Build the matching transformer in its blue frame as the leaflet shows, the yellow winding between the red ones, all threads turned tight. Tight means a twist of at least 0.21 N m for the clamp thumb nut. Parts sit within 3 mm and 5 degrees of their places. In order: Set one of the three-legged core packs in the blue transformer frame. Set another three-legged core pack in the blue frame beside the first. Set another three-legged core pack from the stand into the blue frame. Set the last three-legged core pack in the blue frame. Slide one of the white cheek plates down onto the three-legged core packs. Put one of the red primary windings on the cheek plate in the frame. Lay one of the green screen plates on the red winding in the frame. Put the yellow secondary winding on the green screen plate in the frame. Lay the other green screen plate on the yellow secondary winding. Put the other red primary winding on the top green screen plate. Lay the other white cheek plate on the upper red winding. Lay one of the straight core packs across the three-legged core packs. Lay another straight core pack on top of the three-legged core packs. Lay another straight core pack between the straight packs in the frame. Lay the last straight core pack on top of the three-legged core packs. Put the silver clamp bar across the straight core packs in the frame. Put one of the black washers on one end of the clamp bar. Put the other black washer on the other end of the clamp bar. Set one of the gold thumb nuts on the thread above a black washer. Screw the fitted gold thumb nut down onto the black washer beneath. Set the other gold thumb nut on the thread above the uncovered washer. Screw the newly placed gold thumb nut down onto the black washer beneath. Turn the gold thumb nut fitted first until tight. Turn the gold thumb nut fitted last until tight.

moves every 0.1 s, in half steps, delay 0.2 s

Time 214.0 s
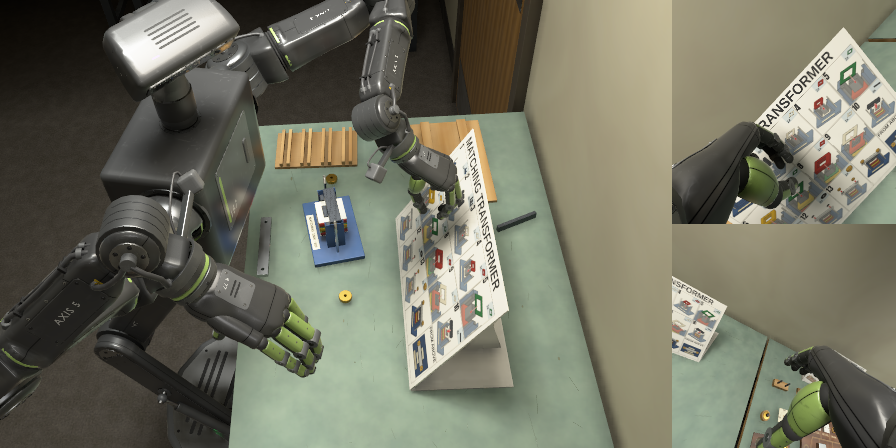C551 R463683355501600501598499479096t515488623i521606624m504606625r487607622l472604602e382683345 L525751460500600501403500523018t515470624i523437625m506437625r490460566l478461560e509691542

hold
hold
hold
hold
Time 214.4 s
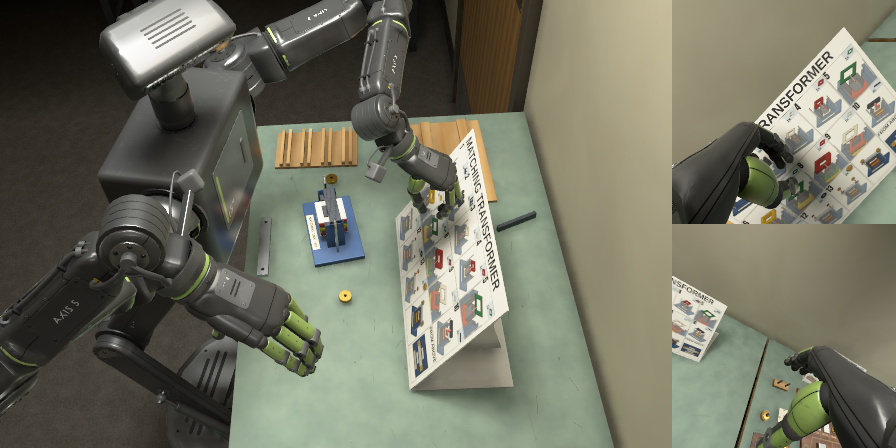C551 R465684355501600501598499479096t515488623i521606624m504606625r487607622l472604602e383682346 L527752460499600501403499523018t515470624i523437625m506437625r490460566l478461560e510691542

L499492504500502500500
L510468510500512497500
L521442519498522496500
L529434525496530495500
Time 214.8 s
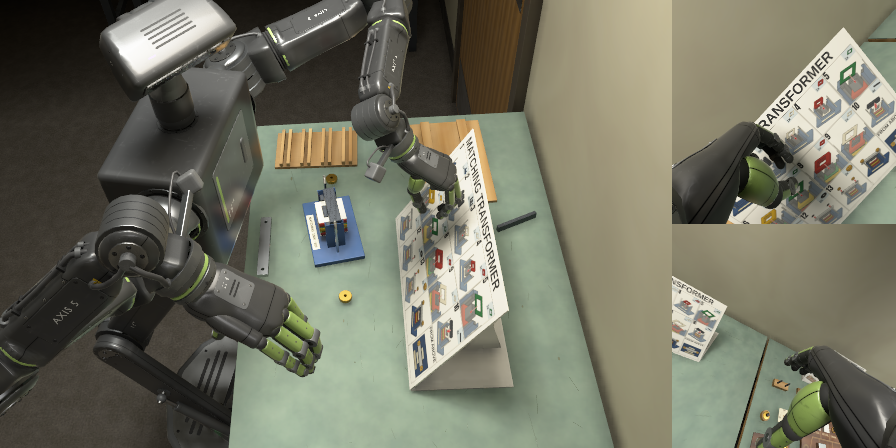C551 R464683355501600501598499479096t515488623i521606624m504606625r487607622l472604602e383682346 L527751461499600501403499525018t515470624i523437625m506437625r490460566l478461560e509690544

L532436527496534495500
L534444531496536495500
L540450533498536493500
L546460535496536492500
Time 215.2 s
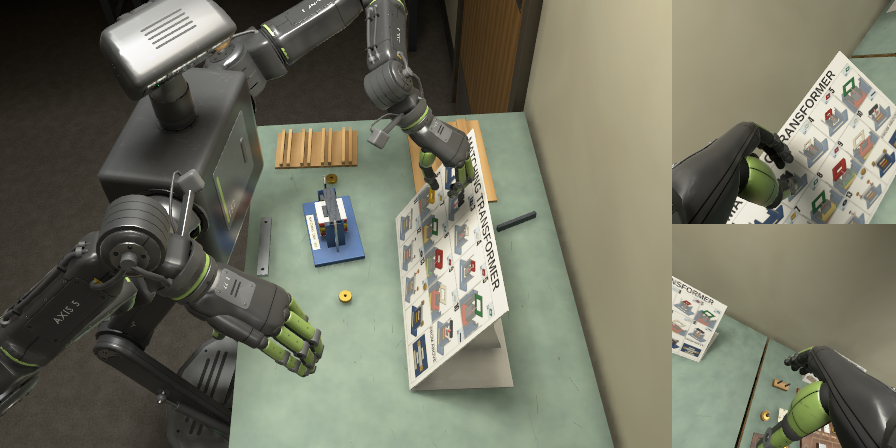C551 R464683355501600501598499479096t515488623i521606624m504606625r487607622l472604602e383682346 L533738465503600499411503546018t515470624i523437625m506437625r490460566l478461560e503690556

L549468538495536494500e477516543
L553476543495536496500
L554484544495536496500
L556492545494538495500
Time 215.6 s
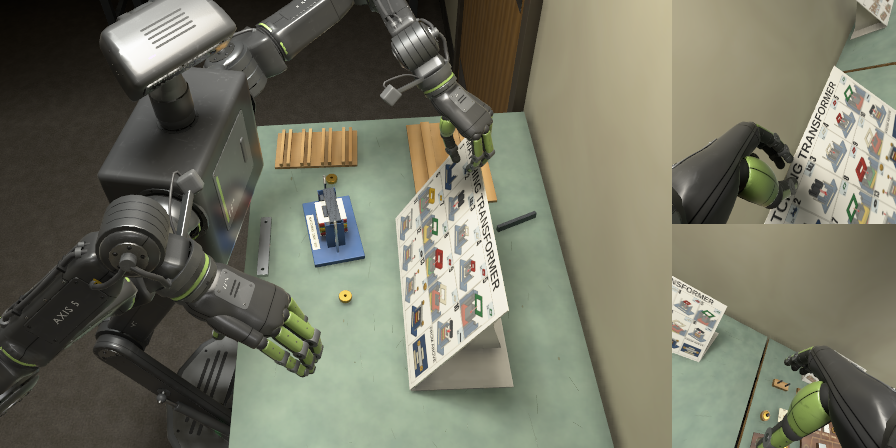C551 R464683355501600501598499479096t515488623i521606624m504606625r487607622l472604602e383683345 L544730472506600494427508567018t515470624i523437625m506437625r490460566l478461560e499693565

L557498544495538494500
L555506543495536494500
L555516543495534496500
L559534545497526498500
